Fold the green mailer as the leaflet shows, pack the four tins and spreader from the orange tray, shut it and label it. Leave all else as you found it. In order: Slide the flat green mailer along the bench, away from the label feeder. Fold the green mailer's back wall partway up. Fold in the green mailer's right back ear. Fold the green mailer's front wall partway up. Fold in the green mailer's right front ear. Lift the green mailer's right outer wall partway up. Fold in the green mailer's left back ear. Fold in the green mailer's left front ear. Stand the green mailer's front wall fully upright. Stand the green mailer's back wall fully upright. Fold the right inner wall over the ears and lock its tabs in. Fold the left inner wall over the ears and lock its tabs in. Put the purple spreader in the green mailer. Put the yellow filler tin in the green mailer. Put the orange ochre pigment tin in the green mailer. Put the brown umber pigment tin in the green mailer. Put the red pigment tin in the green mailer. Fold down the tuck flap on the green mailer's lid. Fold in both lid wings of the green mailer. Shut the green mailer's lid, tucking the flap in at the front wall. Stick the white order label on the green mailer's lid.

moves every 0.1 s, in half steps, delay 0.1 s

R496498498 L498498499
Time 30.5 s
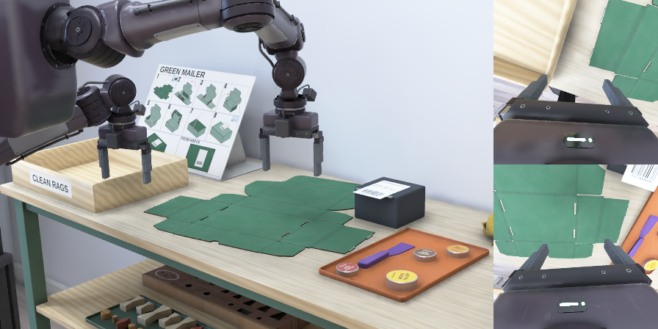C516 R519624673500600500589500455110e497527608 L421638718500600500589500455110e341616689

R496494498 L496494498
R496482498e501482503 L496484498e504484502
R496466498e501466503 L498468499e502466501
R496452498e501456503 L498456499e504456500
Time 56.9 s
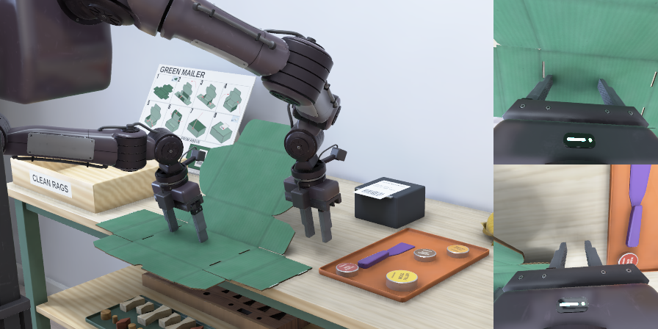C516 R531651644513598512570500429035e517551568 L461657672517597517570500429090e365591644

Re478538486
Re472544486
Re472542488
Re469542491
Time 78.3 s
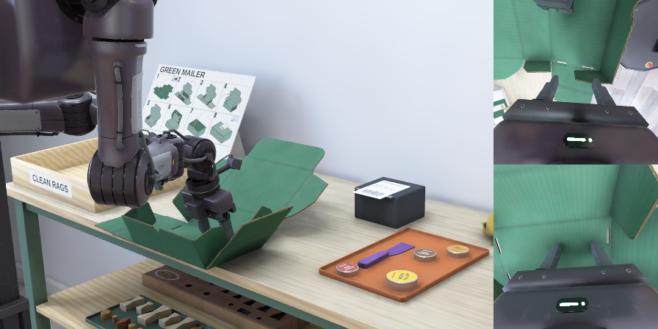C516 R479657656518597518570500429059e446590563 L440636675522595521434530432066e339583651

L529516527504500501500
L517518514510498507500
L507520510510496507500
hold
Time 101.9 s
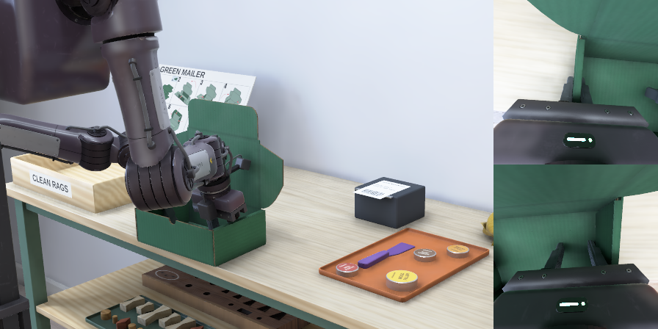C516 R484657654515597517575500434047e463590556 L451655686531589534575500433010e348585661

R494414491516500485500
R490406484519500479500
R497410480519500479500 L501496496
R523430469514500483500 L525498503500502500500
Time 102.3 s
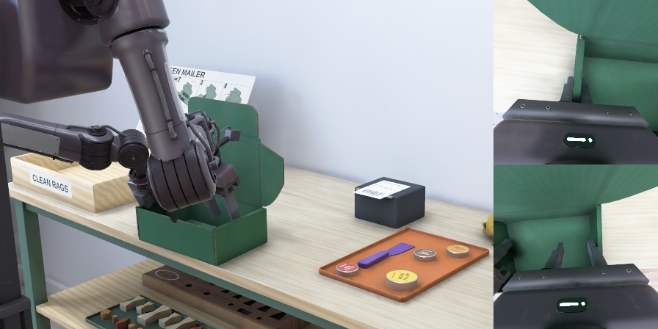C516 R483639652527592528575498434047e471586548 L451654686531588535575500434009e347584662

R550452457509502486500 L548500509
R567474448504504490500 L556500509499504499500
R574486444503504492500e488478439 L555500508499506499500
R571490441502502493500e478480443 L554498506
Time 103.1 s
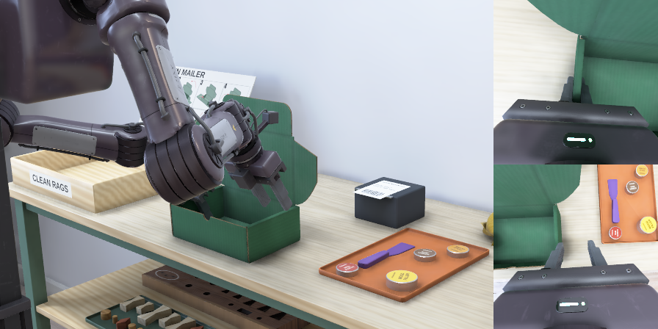C516 R512628630541585533572492431047e475575524 L471654690533588534571500430009e364588662

L497498500
R500498500
hold
R497500500
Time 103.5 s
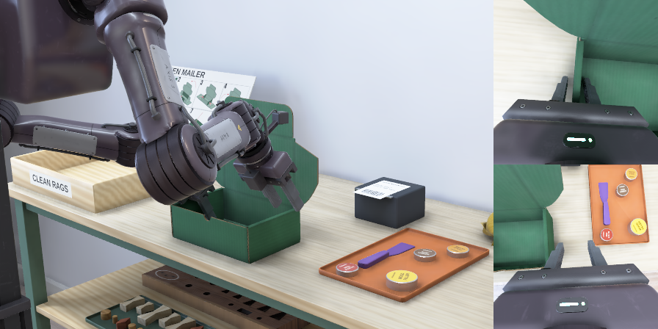C516 R515627627542585532571491430047e472575521 L471654690533588534572500430030e364588662

hold
hold
hold
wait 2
L493500499
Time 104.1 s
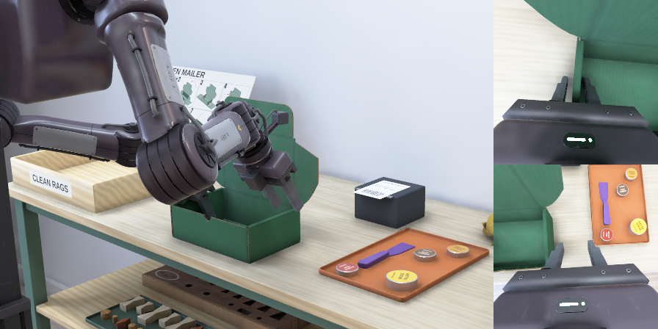C516 R515627627542585532571491430047e473574521 L471654690533588534572500430030e364588662

R496498499
L493498499
hold
L497500500
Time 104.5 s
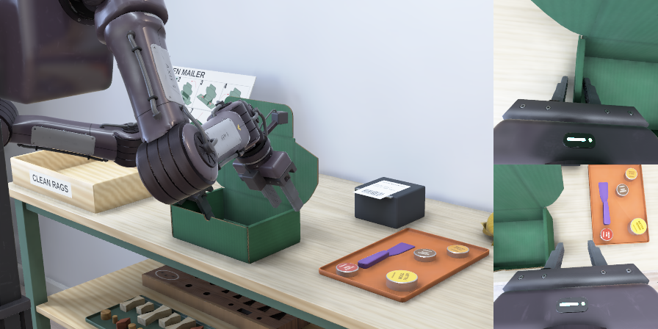C516 R515627627542585532571491430047e473574521 L470654690533588534572500430030e364588662

hold
R514504500499500501500
R551518498494500508500
R579530495490500515500 L497484497
R588536495488500520500 L493446496
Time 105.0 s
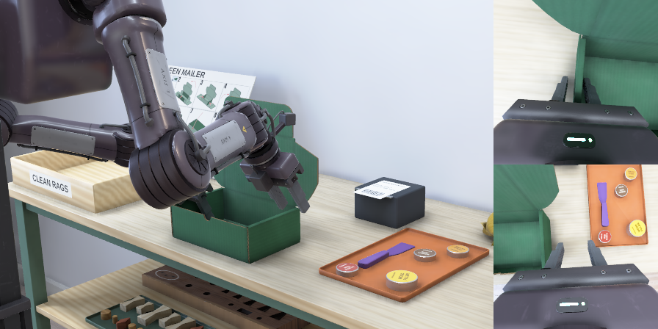C516 R521629627540586531571492430047e467579526 L470654690533588534572500430030e364588662

R588536495488500520500 L487414496
R586534494490500518500 L480406497501500499500
R588532495488500517500 L466418508503500494507
R588530495488500517500 L442444526506500486500e427484491
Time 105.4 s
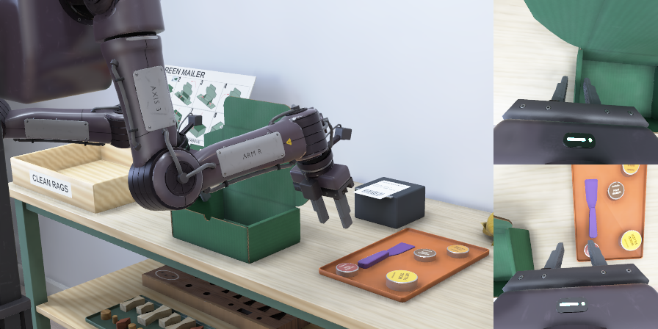C516 R541637626527594523572497431047e466588552 L467638689533588534572500430030e359587663

R572524494491500514500 L425468543507500482513e406476478
R537510495496500507500 L416482551510500482500
L414486553514498486520
L415484550519498490500
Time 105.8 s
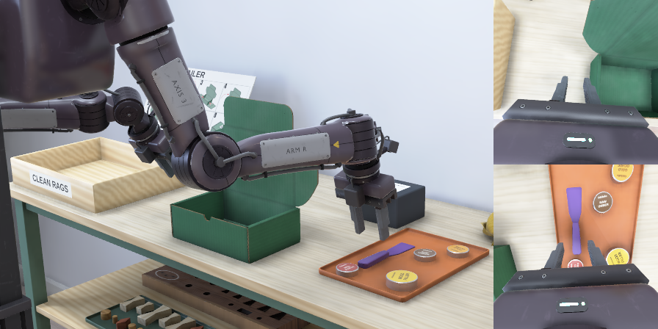C516 R556643626516597518573500431047e480585564 L453630697543582538571495430030e340581659

L430486543518500493500
L464494524511500497500
hold
hold
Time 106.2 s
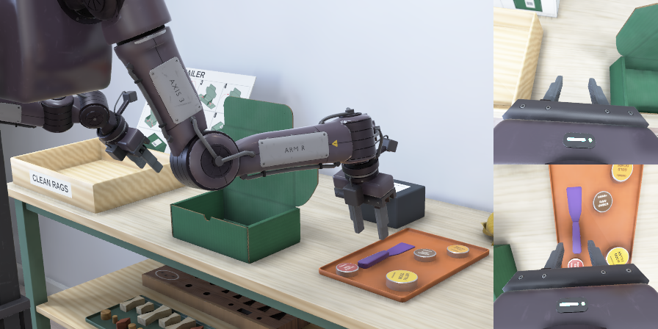C516 R555642625517597518572500431047e480585564 L439627706547574547571499430050e326572661

hold
hold
hold
hold
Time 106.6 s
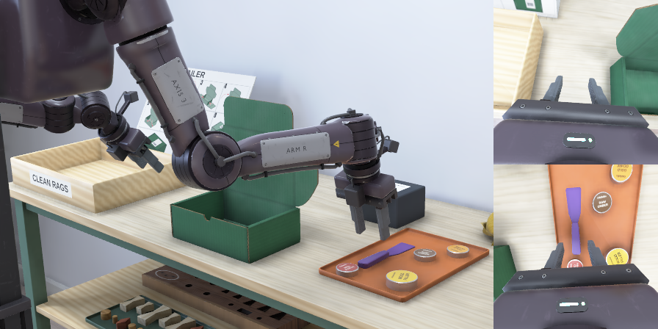C516 R556643625517597518572500431047e480585564 L439627706547574548572500430050e326572662

hold
hold
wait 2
R500498497
hold
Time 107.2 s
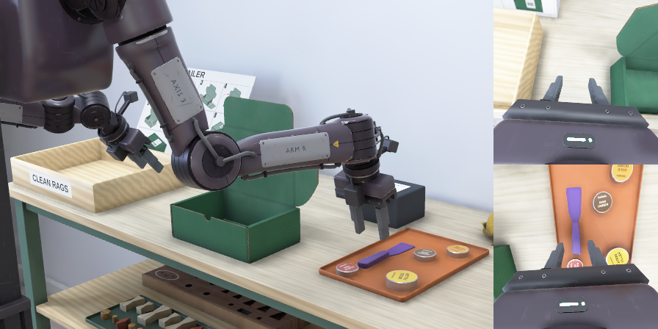C516 R556643625517597518572500431047e480585564 L439627706547574548572500430050e326572662

hold
R504532504500504500493
R511564509500508500487
R514560506
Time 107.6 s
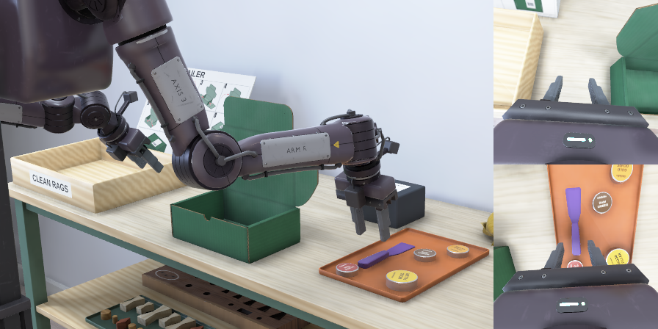C516 R556645626517597517572500430047e481585563 L439627706547574548572500430050e326572662

R510542504500502500485 L500498497
R503524503
R499512501
hold
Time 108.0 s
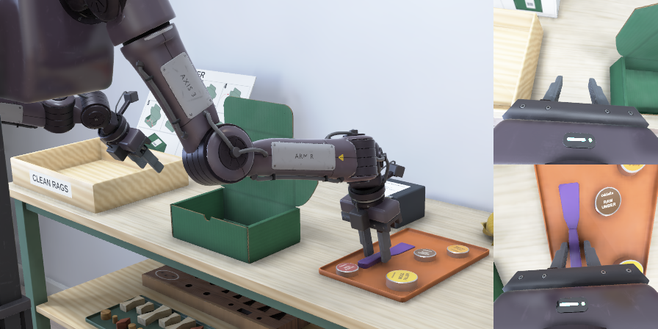C516 R559656627517597517570500428032e485583563 L439627706547574548572500430050e326572662

R499500499
R499500499500500500486
hold
hold
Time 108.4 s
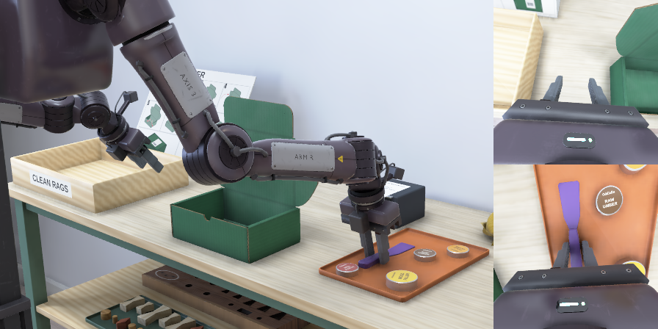C516 R559657627517597517570500429021e485583563 L439627706547574548572500430050e326572662

hold
R499496499
R499486499
R499472499
R494456497
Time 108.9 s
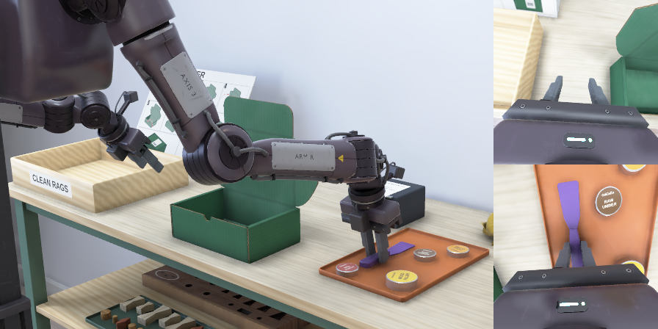C516 R559656627517597517570500428020e485583563 L439627706547574548572500430050e326572662

R492446494
R493464493
hold
R497498500
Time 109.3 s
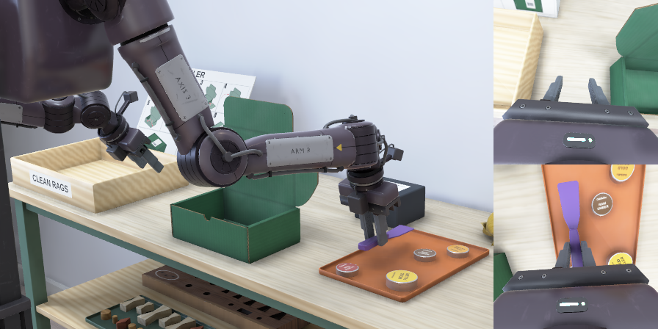C516 R558647626517597517570500428020e482584563 L439627706547574548572500430050e326572662

hold
R494492500501502499500
R469466491501516499500
R437440481500532500500
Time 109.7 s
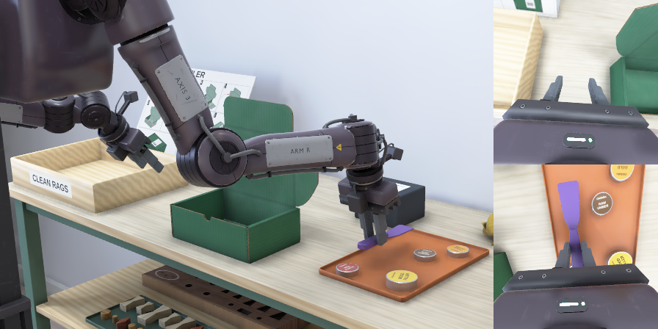C516 R557646627517597517569500428020e481584563 L439627706547574548572500430050e326572662

R407444476500550500500
R389460477500566500500
R381470482499572501500
R383474489499572501500
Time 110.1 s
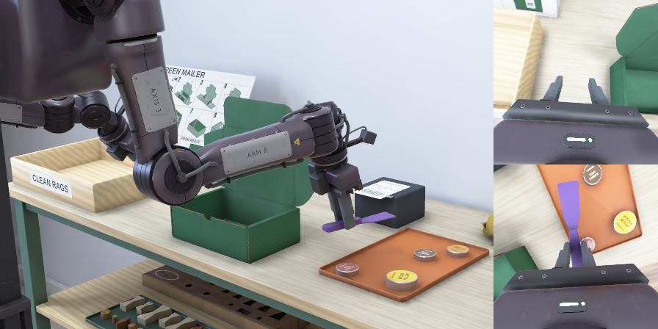C516 R539635622523597510539500408020e462590560 L439627706547574548572500430050e326572662

R391482514500566500500
R398492544500558500500
R406498567499550501500e535500522
R413500580499546501500
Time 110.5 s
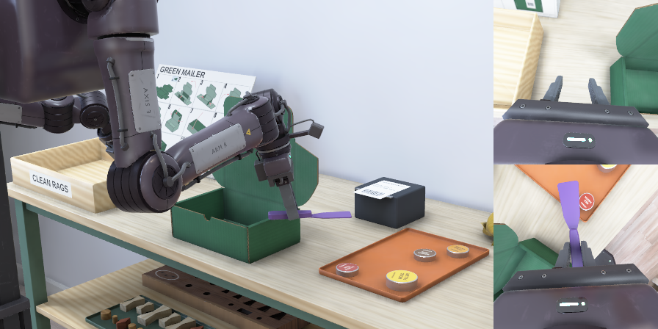C516 R515631626525597498490500400020e458589550 L439627706547574548572500430050e326572662

R414500584501544501500
R413498582501544501500
R411498581500544500500
R416502580500544500500
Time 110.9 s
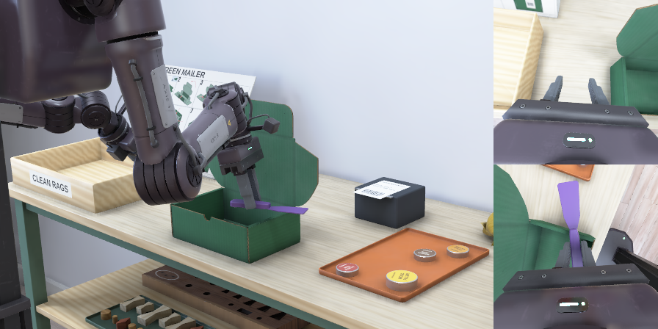C516 R496631644521597489457499410020e465589563 L439627706547574548572500430050e326572662

R424524571503538500500
R437550559503532500500
R464582532501518501500
R489602508501506501500
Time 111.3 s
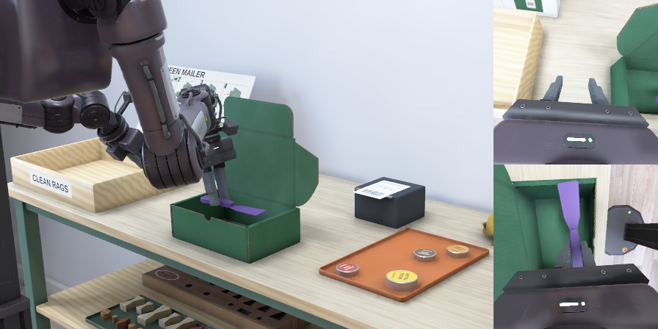C516 R479637661518597483432500427020e465588579 L439627706547574548572500430050e326572662

R500584497
R501552496
R500528497
R500514497501498501509
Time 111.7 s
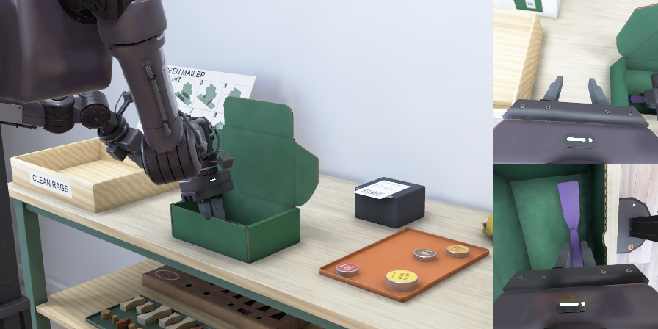C516 R478655662517597482430500429020e464587582 L439627706547574548572500430050e326572662

R500504497
R500500497500500500500
hold
hold
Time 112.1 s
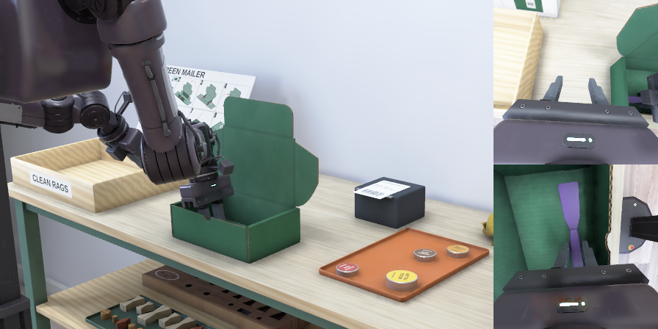C516 R477657662517597483430499428029e464587582 L439627706547574548572500430050e326572662

hold
hold
hold
R500500494
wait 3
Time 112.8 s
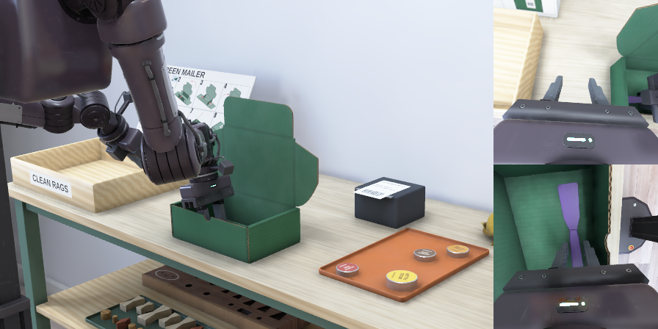C516 R477657662517597483430499428029e464587582 L439627706547574548572500430050e326572662

R499450496
R499402493500498500504
R510390482501492499500
R529404469500482497514e505506473
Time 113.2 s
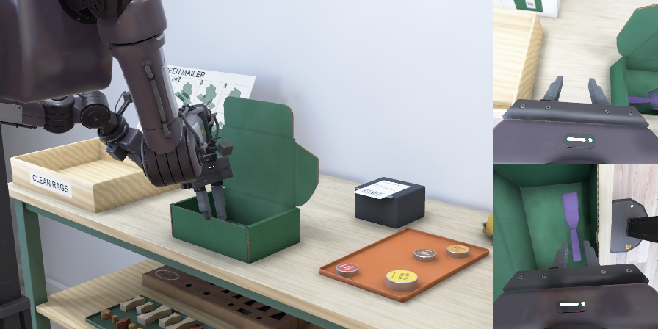C516 R477643661517597484431500427029e465587580 L439627706547574548572500430050e326572662

R559438454497464497500e506506458
R586474439497452497511
R596492432499446496500
R596498432499444496510
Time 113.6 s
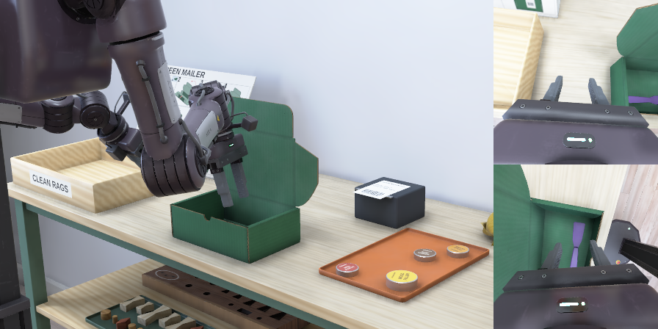C516 R492632651523597489455501411054e467589570 L439627706547574548572500430050e326572662

R594500433499444496500
R591500436499444496511
R591498436499446496500
R591500436499450496505
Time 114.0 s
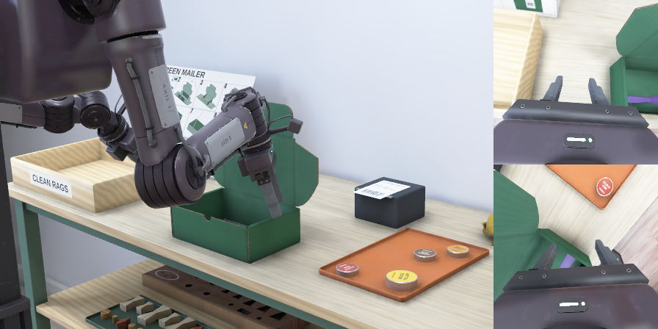C516 R513632636529596500497501400076e466589555 L439627706547574548572500430050e326572662

R590506435499464496500
R590510432
R590516432499508499500
R587524432500526500500
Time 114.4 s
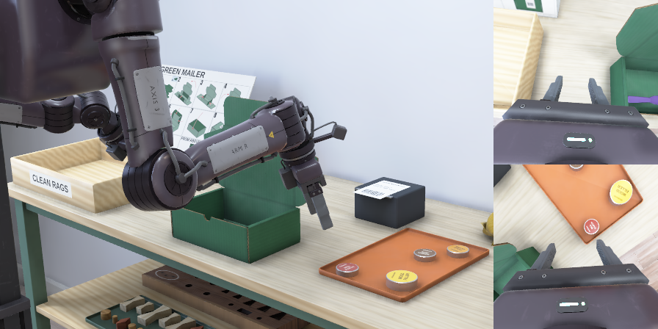C516 R533634622530595505517500402081e463588550 L439627706547574548572500430050e326572662

R587524429500536500500e540492495
R586524428499540499500e545488495
R586524428499540499500e544488496
R580522433501536499500
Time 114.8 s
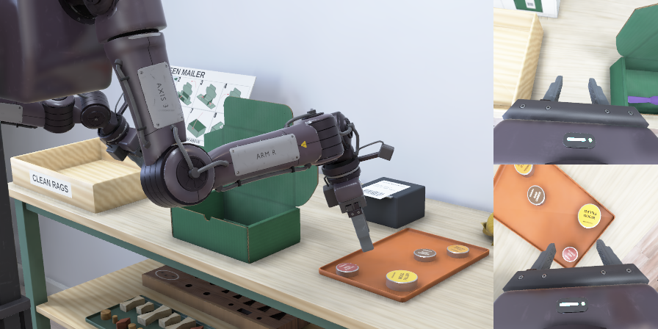C516 R553640606530595497491499400081e470587549 L439627706547574548572500430050e326572662

R547512460501522499500
R513502485
R497498500
hold
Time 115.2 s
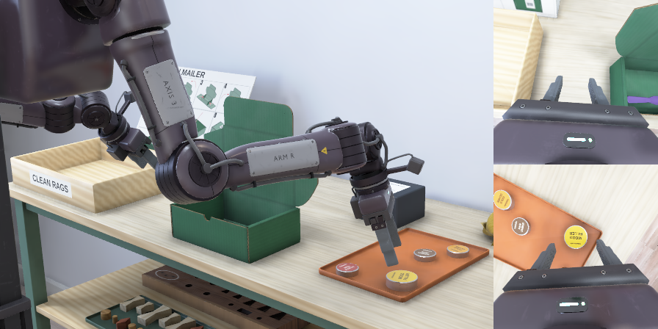C516 R562643599530595493477500403081e475585549 L439627706547574548572500430050e326572662

R499504499500500500495
R513532490
R526558483500500500489
R523556483
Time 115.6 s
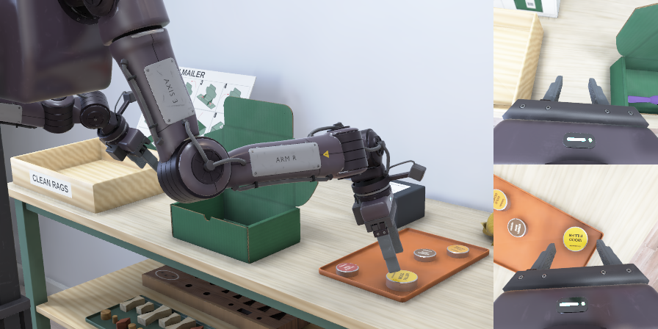C516 R564648598530595493477500403080e476585549 L439627706547574548572500430050e326572662

R514540492500500500494
R506522497
R500512500
hold
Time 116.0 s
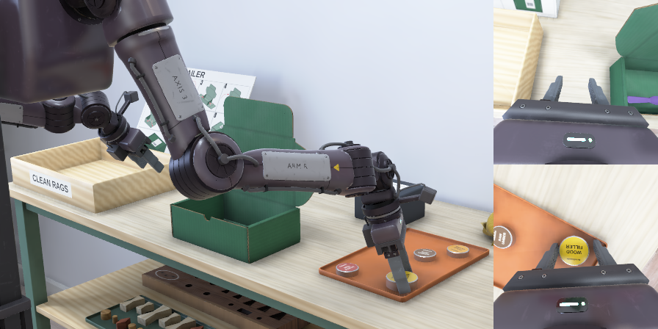C516 R567656596529595493477500403068e481583549 L439627706547574548572500430050e326572662

R497500500
hold
R499500499500500500485
hold
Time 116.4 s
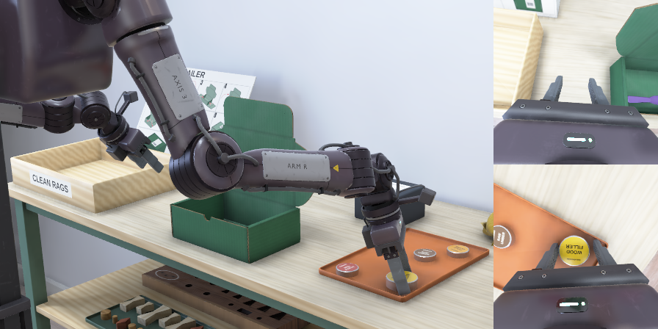C516 R567657596529595493477500403068e481583549 L439627706547574548572500430050e326572662

hold
hold
hold
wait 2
R499486499
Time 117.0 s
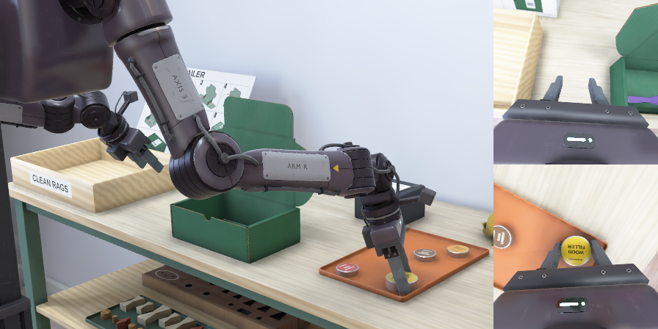C516 R567657596530595492477500403057e481583549 L439627706547574548572500430050e326572662

R499472499
R494456497
R490446493
R492462494
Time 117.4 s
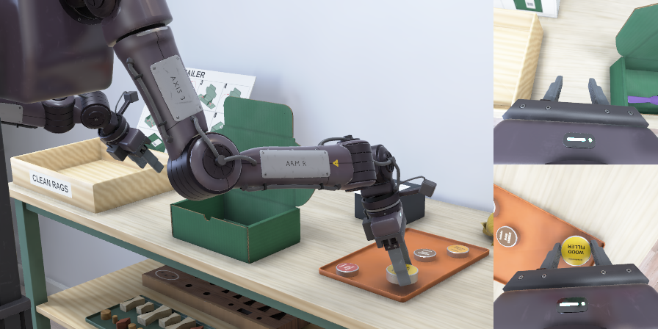C516 R567651596530595493477500403057e479584548 L439627706547574548572500430050e326572662

hold
hold
hold
hold
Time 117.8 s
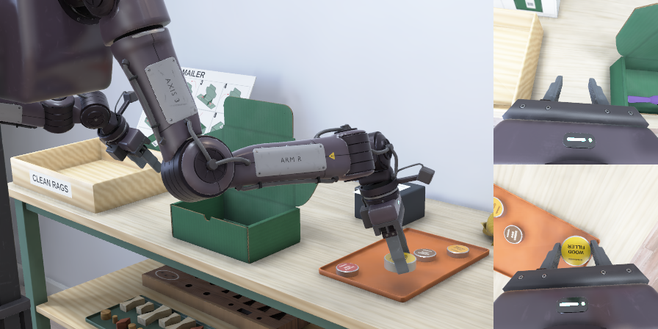C516 R566647595529595492477499403057e478584549 L439627706547574548572500430050e326572662

hold
R497496500
R496496501
hold
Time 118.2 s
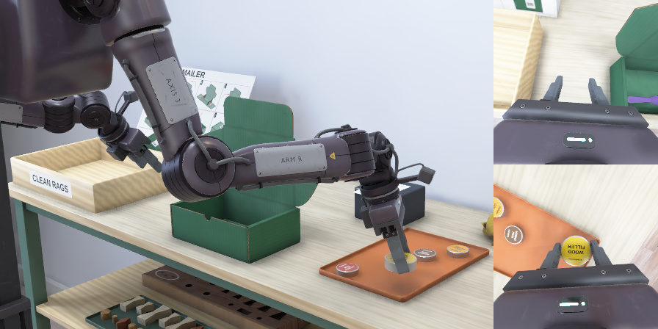C516 R566646595530595492477499403057e478584549 L439627706547574548572500430050e326572662

hold
R497498500
hold
R483482505501494499500
R459452518501488499500
R435444533500480500500
